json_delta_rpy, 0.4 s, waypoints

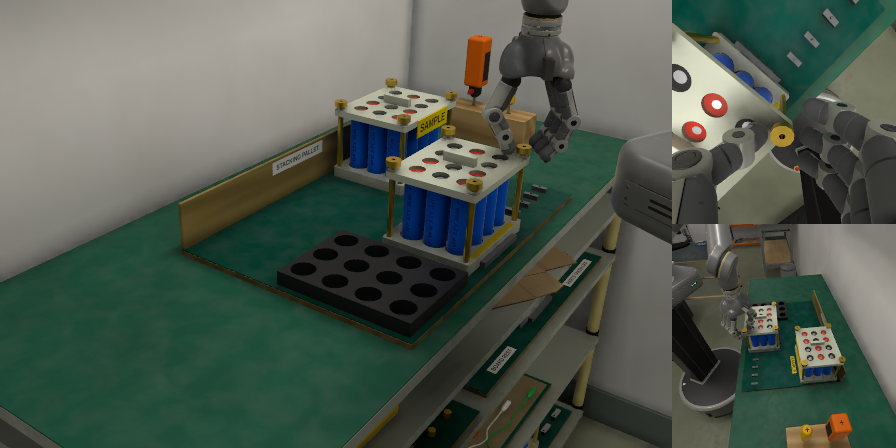R 480 -20 174, -1 0 -100, -44 -90 0, 31, tips 0 -28 176, 30 26 178, 0 26 178, -30 26 178. Base. Camera -393 843 623, 77 -45 -45, -50 -87 2

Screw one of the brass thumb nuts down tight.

{"arm": {"position": {"x": 1.4, "y": 0.3, "z": 0.7}, "rotation": {"roll": 0.0, "pitch": -0.2, "yaw": 54.0}, "thumb": {"thumb_x": 0.0, "thumb_y": 0.1, "thumb_z": 0.1}, "index": {"index_x": 0.0, "index_y": 0.1, "index_z": -0.1}, "middle": {"middle_x": 0.0, "middle_y": -0.5, "middle_z": 0.0}, "ring": {"ring_x": 0.0, "ring_y": 0.1, "ring_z": -0.1}}}
